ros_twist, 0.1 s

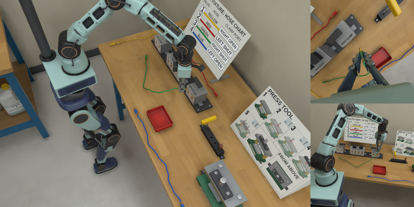R 443 -390 176, 0 -1 -100, -52 -86 1, 13. Camera -121 -1124 1319, 29 51 -81, 88 -48 1

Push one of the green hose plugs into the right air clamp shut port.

twist: {linear: {x: 0.060, y: 0.104, z: -0.196}, angular: {x: 0.03, y: 0.02, z: 1.14}}
gripper: {position: 0.000}
